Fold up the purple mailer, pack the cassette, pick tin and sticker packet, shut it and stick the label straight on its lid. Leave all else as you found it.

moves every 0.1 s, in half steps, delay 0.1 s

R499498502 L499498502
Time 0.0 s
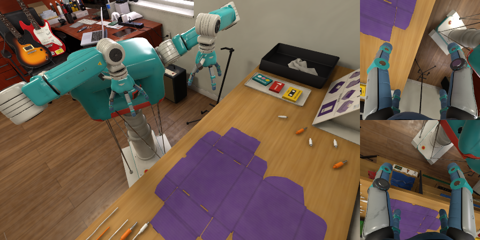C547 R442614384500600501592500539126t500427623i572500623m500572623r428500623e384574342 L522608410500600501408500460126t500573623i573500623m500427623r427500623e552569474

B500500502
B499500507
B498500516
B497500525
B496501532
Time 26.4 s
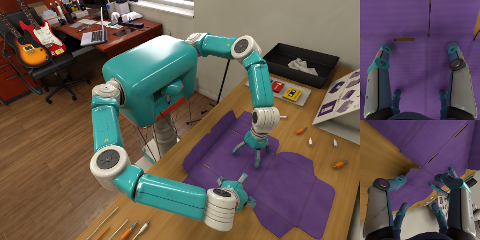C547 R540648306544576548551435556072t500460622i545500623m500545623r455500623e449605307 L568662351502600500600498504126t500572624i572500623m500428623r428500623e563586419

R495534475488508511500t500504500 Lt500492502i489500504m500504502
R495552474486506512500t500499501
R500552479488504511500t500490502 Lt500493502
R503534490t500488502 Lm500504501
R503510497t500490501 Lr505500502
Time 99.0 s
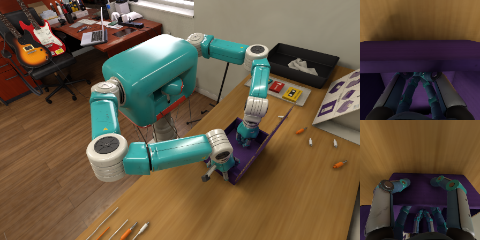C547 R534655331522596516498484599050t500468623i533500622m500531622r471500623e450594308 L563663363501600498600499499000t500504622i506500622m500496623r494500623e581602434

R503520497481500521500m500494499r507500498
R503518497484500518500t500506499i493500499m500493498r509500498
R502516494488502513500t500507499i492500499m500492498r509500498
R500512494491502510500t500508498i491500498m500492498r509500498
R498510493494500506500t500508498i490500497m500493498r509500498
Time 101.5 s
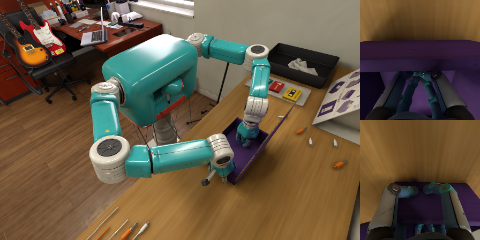C547 R533659328522596517499482598013t500486618i517500619m500512618r489500619e451596308 L563663363501600498600499499000t500504622i506500622m500496623r494500623e581602434

Rt500516490i472500480m501478484r525500481
Ri471499478m501477482r525499479
Rt500517488i471499477m501476481r526499478
R504492501498502501500t500518488i470499476m501475480r527499477
R504494501491502508500i469499475m501475479
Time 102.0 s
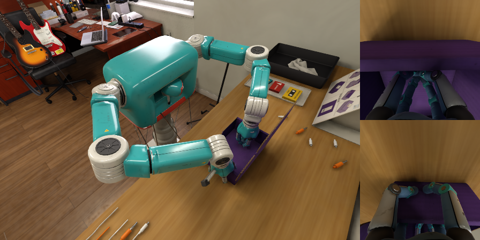C547 R533659328522596517498482598012t500486619i517500620m500512619r489500619e450595308 L563663363501600498600499499000t500504622i506500622m500496623r494500623e581602434

R504494501486500510500t500519487i468499474m501474479r528499476
R504496501486500512500t500520486i468499473m501474478r528499475
R504496499485502514500i467499472m502474479r528499475 L490512505
R504498499487502515500t500520485i468499471m502473477r529499473 L482468497
R502500501490502512500t500521484i468500473m500471474r531500471 L470426489500500500500
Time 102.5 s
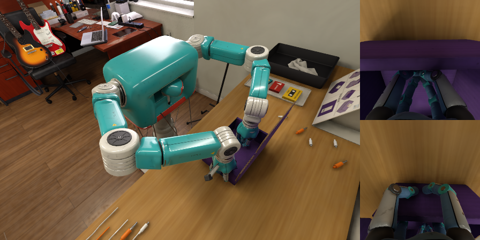C547 R533659328510599505500495600011t500487618i515500619m500511618r490500619e457592311 L562663363500600500600500499000t500504622i506500622m500496623r494500623e581602433

Ri468500472m500470473r531500470 L462398486493500496500
R496500501498500501500 L442410493482500490500
L421428497470500482500
R498500501 L407444495465502479500
L403454487467502479500
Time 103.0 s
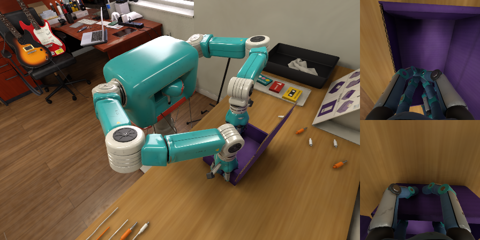C547 R533659328506600501500499600011t500487619i515500619m500511618r490500619e460591313 L547642360510598484599490500000t500504622i506500622m500496623r494500623e578590432

L407472468477502487500
L417492443489500495500t500472476i465500464m500537461r539500460
L440502448t500478482i471500474m500532471r533500470
L472502477t500483488i478500483m500525481r526500480
Lt500490493i487500491m500516489r517500489
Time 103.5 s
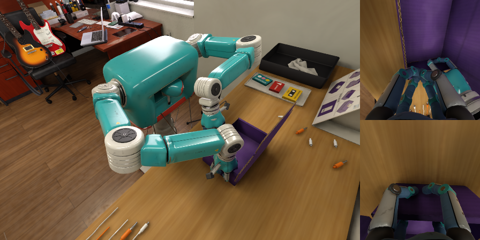C547 R533659328506600502500498600011t500487619i515500619m500511618r490500619e460591313 L527637349519594470598481501000t500504623i506500622m500496623r494500623e565584421

Lt500496497i497500497m500506496r507500495
Lt500498498i498500498m500504497r505500497
hold
hold
R497498503
hold
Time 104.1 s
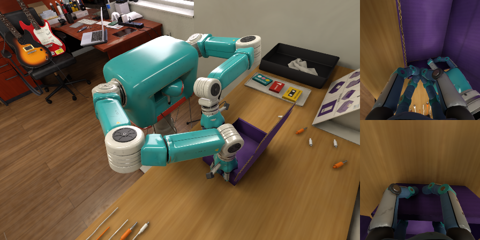C547 R533659328506600501500499600011t500487619i515500619m500511618r490500619e460591313 L527637349518594470598481501000t500506623i509500622m500494623r492500624e565585421

R497498503 Lm500505497
hold
hold
L473510477500502500500r506500496
L452522458500504500500
L462528468500504500500
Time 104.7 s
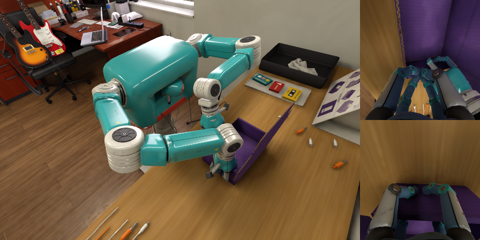C547 R533659329506600501500499600011t500487619i515500619m500511618r490500619e459591313 L526638347518594470598481500000t500506623i509500622m500494623r492500624e563585419

L486528490r506500497
L499524502
L498520501m500504497
L498520501t500499500i499500501m500499501r501500500
L499524502i499500501m500497502
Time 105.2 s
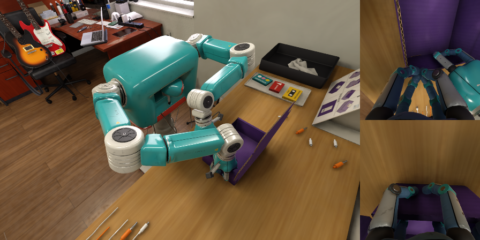C547 R533659328506600501500499600011t500487619i515500619m500511618r490500619e459591313 L521645343518594469598481499000t500507623i509500623m500496621r491500624e558589415

L499528502
L499532504i496500499
Li495500499
Lt500499498i495500499m500493503r501500499
Lt500498497i495500496m500495501r503500497
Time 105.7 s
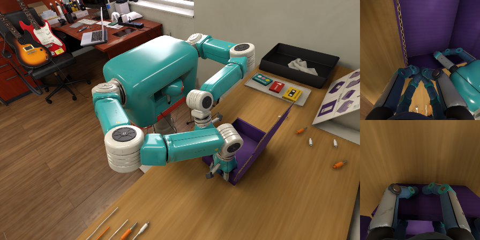C547 R533659328506600501500499600011t500487619i515500619m500511618r490500619e460591313 L521646343518593467598481499000t500508624i510500624m500498620r489500624e558590415

Lt500497497i494500496r504500497
hold
Rt500513491i477500483m500480484r522500482
Rt500495500i498500498m500502499r499500498 Lr506500499
Rt500481504i516500503m500520504r479500504 Li494500497
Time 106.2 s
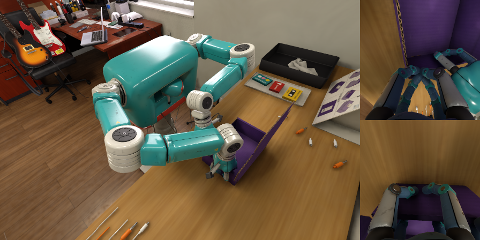C547 R533659328506600501500499600011t500487619i515500619m500511618r490500619e460591313 L521646343518593467598481499000t500508622i509500624m500498617r488500622e558590415

Rt500479505i520500505m500524505r475500505
Rt500481504i523500505m500524505r476500505 Lr507500499
Rt500493501i511500502m500511502r489500502
Rt500499500i503500500m500503500r497500500
Rt500502500i498500500m500499500 L501524504m500496503r508500499
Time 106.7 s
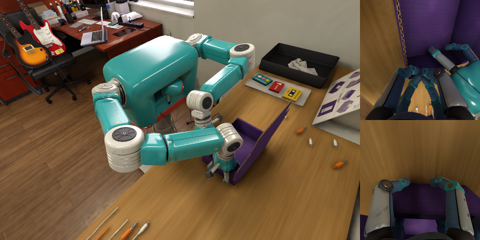C547 R533659329506600501500499600057t500464623i536500624m500535623r466500623e460591313 L521646343518593467598481499000t500508622i509500624m500498618r488500622e558590415

R501496498i498500500 L499506502
R499494498 L500486500506498500500
R499488498 L512462510
R498476501 L526440525
R499458502 L550450549i494500497
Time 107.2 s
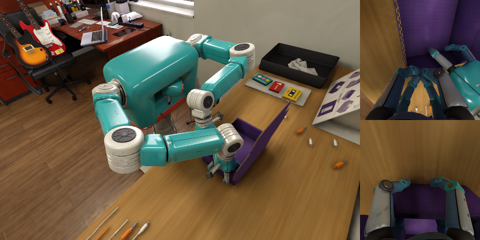C547 R533658328506600501500499600054t500466623i534500623m500534623r466500623e459591313 L522643343518594470598481499000t500507622i509500623m500495620r491500623e559588415

R499442502e498470506 L568470566
R499432502e496464507 L579484572503500503500
R494434500e492464506 L582486567509500505500
R472456496497502503500e480474498 L589492556522500511500
R452484492493504508500 L597498546533498516500
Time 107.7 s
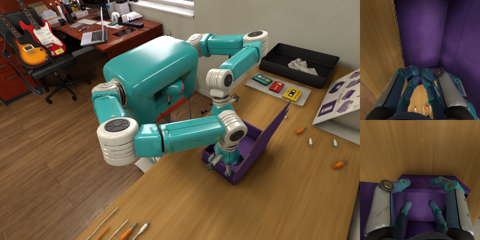C547 R532644328506600501500499600054t500466623i534500623m500534623r466500623e458583314 L540635359516595472599483499000t500507622i508500623m500494620r491500623e576584431

R462508493 L600502541536498519500
R486522498 L601502539534498519500
R498530501 L600514530521500513500
R499532502 L592530522
R498536499 L559542514
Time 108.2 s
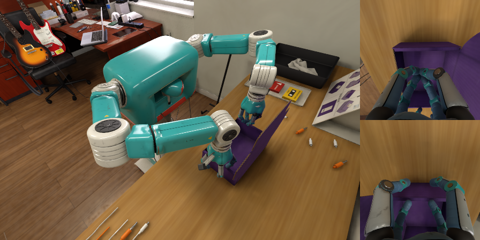C547 R526645327503600498502502600054t500466623i534500623m500533622r466500623e454583312 L566636371500600499600500498000t500507622i508500623m500494620r491500623e584588441

R497544497 L524546505
R497546495m500502503 L504540499
R497542495496500505500m500503505 L501532496
R497522495r500500502 L501528496
R497496495m500504506 L501536498
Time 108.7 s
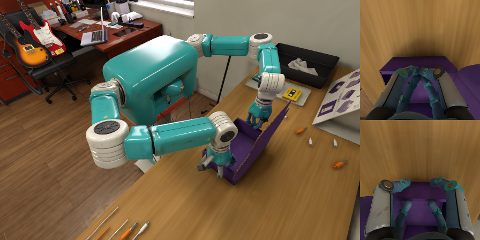C547 R526646328505600499502501600052t500466623i534500623m500532619r466500622e453584311 L573645373500600499600500497000t500507622i509500623m500493621r492500622e587594444

R498470493m500505506r500500502e502480507 L502538499504498501500t500492495i486500492m500510494r512500493
R499450496m500505504e499468510 L502534499t500480486i469500476m500527479r529500478
R502458499m500500499r501500500 L502516499t500470474i459500456m500537460r539500459
Rm500498498 L504488501t500471473i459500454m500537459r539500457
L512452516i460500455
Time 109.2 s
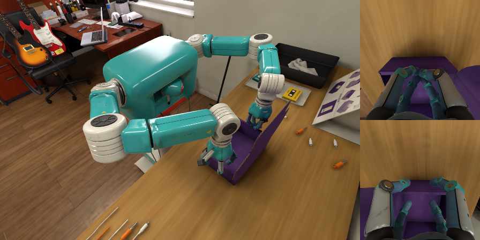C547 R525639327503600498502502600057t500466623i534500623m500536626r466500624e453580313 L573645373500600499600500498000t500504620i507500622m500496619r494500621e587594444

R500494500m500499499 L517422532t500472474i461500456r538500458
L512440529
hold
hold
Lt500471474m500537459
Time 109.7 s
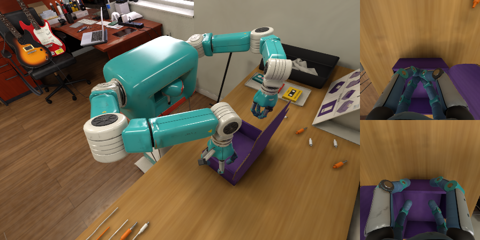C547 R526639327502600497502503600054t500466623i534500623m500534624r467500624e453579313 L576634377499600500600501498000t500504620i506500621m500496620r494500621e588588449

R493492502t500504500i495500500m500495500r505500500 L504496507t500472475i461500457m500537461r538500459
R468470495502500501500t500511500i489500500m500489500r506500500 L541496537501500498500t500489493i476500481m500521484r523500482
R440446486503500503500i494500500m500494500r506500500 L581498571t500523506i511500503m500485505r487500504
R426434484503500503500t500505500i494500500m500494500r506500500 L600498589500498500500t500561504i555500505m500442506r443500505
R429438485503500503500i497500499m500497499r503500499 L600500589500498500500t500560503i562500502m500437504r437500502
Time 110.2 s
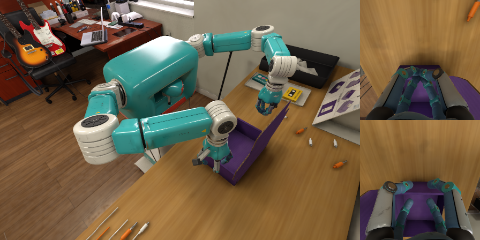C547 R519633325502600499502501600039t500475623i527500624m500527624r471500624e447577311 L585634385500600500600500498000t500507622i507500622m500495621r493500622e591588457

R457462489t500507498i487500496m500487496r512500496 L599508587501498498500t500545496i553500498m500447498
R484486497t500502500i497500500m500497500r503500500 L601518587501498498500e511504574
Rt500507498i491500497m500491497r510500497 L600526585
Rt500498501i504500502m500504502r498500502 L597526586500498500500i504500498m500496498r497500498
Rm500503501 L597526586i501500499
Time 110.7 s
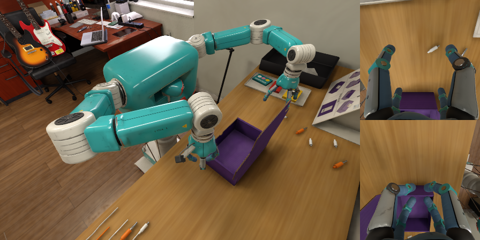C547 R510625323500600500502500600026t500480622i519500622m500519622r480500622e438574310 L612638408500600500600500500124t500569623i569500624m500432624r431500624e595590479

Ri505500502 L600526585501498498500
L600528585501498498500t500499501m500501500r500500499
Rt500499500i501500500r499500500 L597528586501498498500
Rm500501500 L597528586t500499500
L593530580501498498500
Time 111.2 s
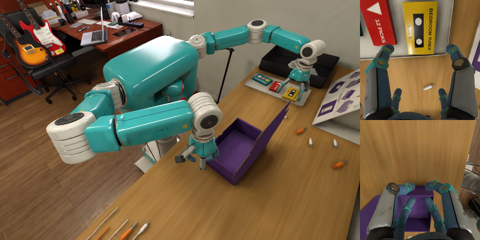C547 R510625323500600500502500600031t500478623i522500623m500522623r478500624e438574310 L639646431500600500600500502125t500569623i569500623m500431623r431500623e595595489

L556544548
L518554518
L499536502
L496510499500500500500
hold
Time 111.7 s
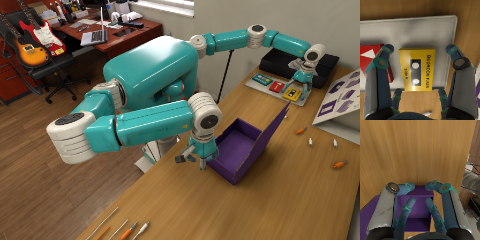C547 R510625323500600500502500600032t500477623i523500623m500523623r478500623e438574310 L652657442500600500600500503124t500569623i569500623m500431623r431500623e596601489

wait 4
L500496500
hold
hold
hold
L492504500
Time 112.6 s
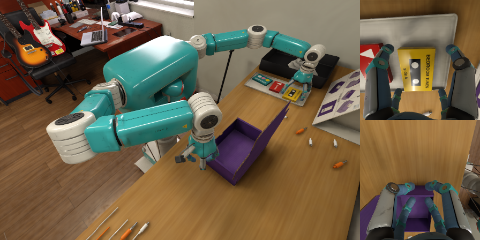C547 R510625323500600500502500600032t500477623i523500623m500523623r478500623e438574310 L652657442500600500600500503124t500569623i569500623m500431623r431500623e596601489

L486512498
L490520499
L496524501
L498516501
hold
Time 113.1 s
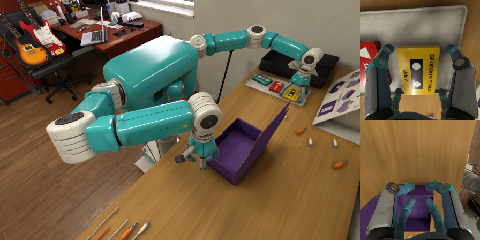C547 R510625323500600500502500600032t500477623i523500623m500523623r478500623e438574310 L650662441500600500600500503124t500569623i569500623m500431623r431500623e596602490

Li499500500
hold
L500498500t500496500i496500500m500504500r505500500
Lt500488500i488500500m500512500r513500500
Lt500488500r513500500
Lt500491500i489500500m500511500r513500500
Lt500495500i488500500m500512500r512500500
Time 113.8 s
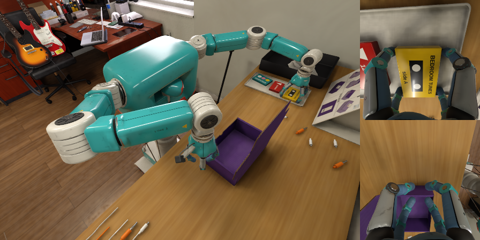C547 R510625323500600500502500600032t500477623i523500623m500523623r478500623e438574310 L650662441500600500600500503106t500559623i561500623m500440623r441500623e596603490

Li499500500m500499500r501500500
Lt500501501i492500501m500509501r510500501
L499498502t500495502i483500501m500518501r519500500
Lt500489502i475500500m500527499r527500499
Lt500488501m500525499
hold
Li478500499
hold
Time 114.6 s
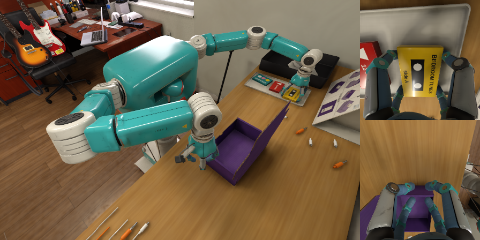C547 R510625323500600500502500600032t500477623i523500623m500523623r478500623e438574310 L650662442500600500600500503098t500556624i555500624m500444623r446500623e596602490

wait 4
L500490500
L500480500
L499458502i479501499m499524499r525501498
L494440498i479501499m499524499r525501498
L470428476i479501499m499524499r525501498
L444430452i479502499m499524499r525501498
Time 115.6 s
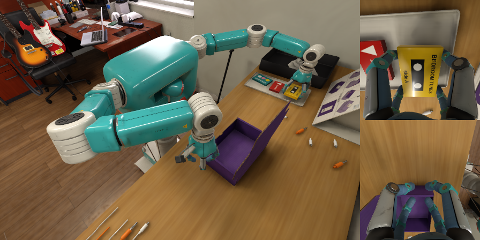C547 R510625323500600500502500600032t500477623i523500623m500523623r478500623e438574310 L650655441500600500600500503098t500556624i555500624m500445624r446500623e596599490

L425448436i479502499m498524499r525502498e495470496
L417470429i479502499m498524499r525502498e497478489
L414482426499502502500i479502499m498524499r525502498
L414484426i479502499m498524499r525502498
L412486425i479502499m498524499r525502498
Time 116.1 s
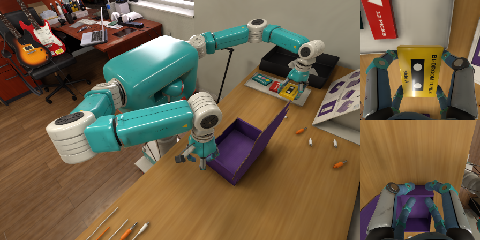C547 R510625323500600500502500600032t500477623i523500623m500523623r478500623e438573310 L631644424500600500600500502098t500556624i555500624m500445624r446500623e595593488

L412486423i479502499m498524499r525502498
L414486426498502499500i479502499m498524499r525502498
L414486426i479502499m498524499r525502498
L414488426499502502500i479503499m498524499r525502498
L412490425i479503499m497524499r525503498
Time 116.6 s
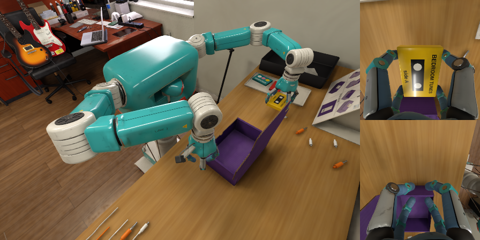C547 R510625323500600500502500600032t500477623i523500623m500523623r478500623e438574310 L608641404501600500600499501098t500556624i555500624m500445624r446500623e595592475

L412494425i479503499m497524499r525503498
L412496425i479503499m497524499r525503498e481492425
L414496426499502502500i479503499m497524499r525503498
L414496426i479503499m497524499r525503498
L414496426i479503499m497524499r526503498
